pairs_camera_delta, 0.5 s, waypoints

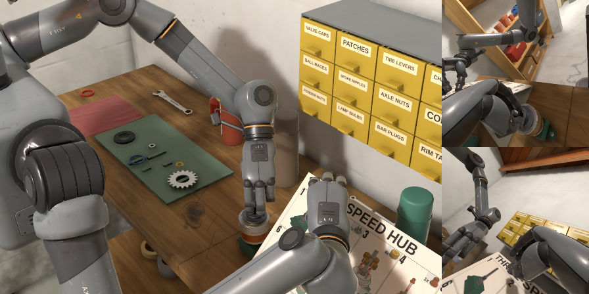R 182 94 1033, 19 2 98, 4 -100 1, 12, tips 17 32 124, 25 61 124, 6 61 124, -14 61 121. L 69 119 1187, 6 84 54, -1 -54 84, 17, tips 17 -31 122, 25 -64 124, 6 -66 124, -13 -40 65. Base. Camera 1780, -5 -84 -54

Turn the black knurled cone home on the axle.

R: position x=+0 y=+0 z=+0 thumb thumb_x=+0 thumb_y=+0 thumb_z=+0 index index_x=+0 index_y=+0 index_z=+0 middle middle_x=+0 middle_y=-1 middle_z=+0 ring ring_x=+0 ring_y=+0 ring_z=+0 | L: position x=+0 y=+1 z=-2 rotation rx=-3.4 ry=-48.8 rz=-31.7 grip=-3 thumb thumb_x=+0 thumb_y=-1 thumb_z=+1 index index_x=+0 index_y=+0 index_z=+1 middle middle_x=+0 middle_y=+1 middle_z=+0 ring ring_x=+0 ring_y=-1 ring_z=-5 | base forward=+0 left=+0 turn_left=+0.0
